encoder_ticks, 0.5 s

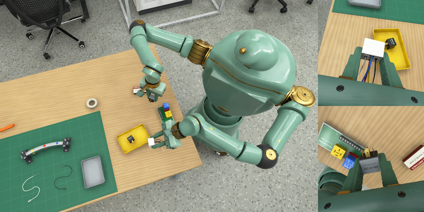R joints 141 76 -106 131 144 -117 85, 404 -321 126, 9 1 -100, 15 -99 0, 27. L joints 106 0 -83 85 74 -71 -113, 589 -185 142, 55 -54 -63, -71 -70 -2, 31. Torso joints 200. Camera 784 -22 1035, -36 -25 -90, -56 83 -1
3647,2915,846,3535,3689,713,3018,27,3253,2044,1109,3019,2890,1241,764,31,200

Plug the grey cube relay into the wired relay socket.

3594,2826,899,3464,3693,743,2790,17,3255,2146,1149,3122,2998,1274,607,21,200
